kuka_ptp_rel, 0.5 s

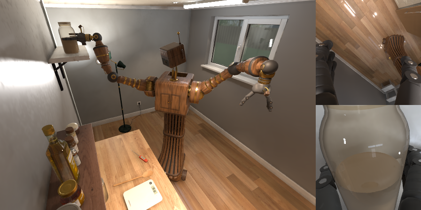R joints 116 49 67 -18 -79 73, 331 -838 897, 42 -91 0, -91 -42 0, 126, tips 0 -76 145, 23 74 147, 0 74 147, -23 74 147. L joints -4 137 65 -45 104 -107, 425 602 572, 0 0 -100, 0 -100 0, 126, tips 0 76 145, 23 -74 147, 0 -74 147, -23 -74 147. Torso joints 843. Camera 1375 310 1034, -82 -29 -50, -33 94 -1

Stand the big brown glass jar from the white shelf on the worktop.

R: PTP_REL {A1 0.01, A2 -0.06, A3 0.05, A4 -0.05, A5 -0.04, A6 -0.02}
R: GRIP(118.1)
R: SET_index({index_x 0.0, index_y -13.9, index_z -0.7})
R: SET_middle({middle_x 0.0, middle_y -13.9, middle_z -0.7})
R: SET_ring({ring_x 0.0, ring_y -13.9, ring_z -0.7})
L: PTP_REL {A1 -0.11, A2 -0.03, A3 -0.13, A4 0.00, A5 0.00, A6 -0.09}
